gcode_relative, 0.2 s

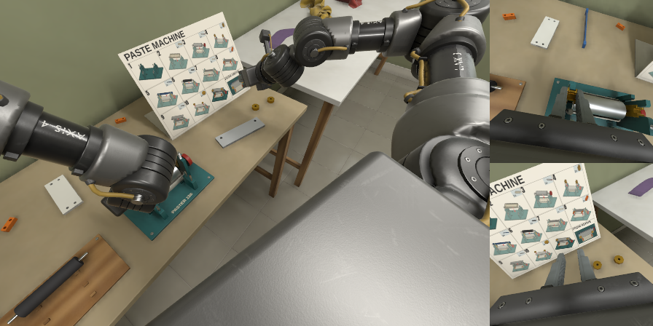R 614 -420 989, 82 -7 -57, -8 -100 0, 24. L 498 39 901, 62 18 -76, 28 -96 0, 17. Base. Camera 109 -44 1394, 47 -34 -81, -59 -80 0

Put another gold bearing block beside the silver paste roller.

T2 G91 G1 X-0.4 Y0.2 Z-5.1 A0.0 B0.0 C0.0 S0.0
